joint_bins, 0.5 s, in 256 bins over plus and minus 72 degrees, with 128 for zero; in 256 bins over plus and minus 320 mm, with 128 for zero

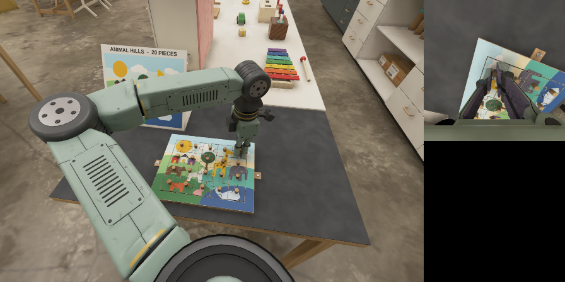R joints -59 100 86 121 80 88 7, 639 -18 35, 0 0 -100, -94 -35 0, 8. Torso joints 582. Base. Camera 233 12 528, 65 10 -75, 15 -99 0

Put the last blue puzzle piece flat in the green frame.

128 128 128 128 128 128 128 56 128 128 128 128
